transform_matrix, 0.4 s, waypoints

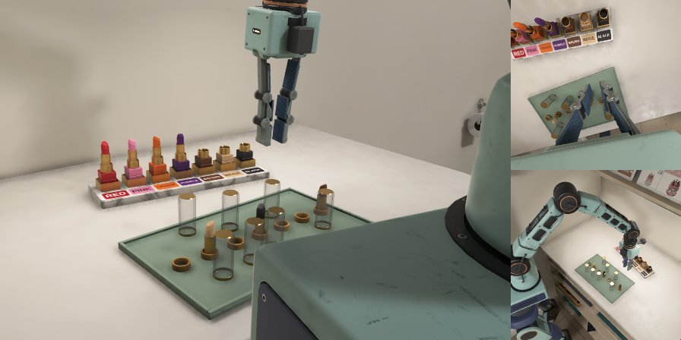R 568 -103 127, 7 1 -100, 19 -98 0, 21. Camera -92 263 328, 84 -43 -34, -44 -90 4
matrix: 0.980 0.188 0.065 0.568 0.188 -0.982 0.015 -0.103 0.067 -0.002 -0.998 0.127; gripper: 0.021

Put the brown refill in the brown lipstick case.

matrix: 0.979 0.189 0.083 0.494 0.188 -0.982 0.017 -0.158 0.084 -0.001 -0.996 0.090
